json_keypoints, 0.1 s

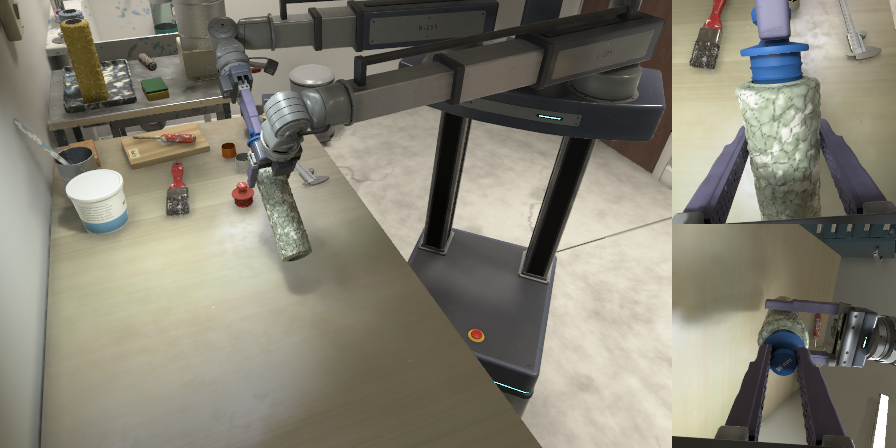R 511 -456 233, 56 61 -56, 37 42 83, 24. L 557 -408 168, -37 -42 -83, -75 67 0, 61. Camera 1302 57 750, -72 -31 -63, -40 92 1
{"right": {"points": [443.2, -529.5, 299.8, 502.5, -465.4, 214.6, 518.9, -446.9, 251.6]}, "left": {"points": [601.4, -358.0, 267.7, 527.0, -381.2, 167.9, 587.3, -435.0, 168.2]}}

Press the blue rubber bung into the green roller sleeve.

{"right": {"points": [446.0, -526.3, 298.3, 509.6, -457.4, 222.8, 517.2, -448.9, 239.7]}, "left": {"points": [599.7, -359.4, 268.6, 528.6, -386.0, 169.1, 581.6, -433.5, 169.3]}}
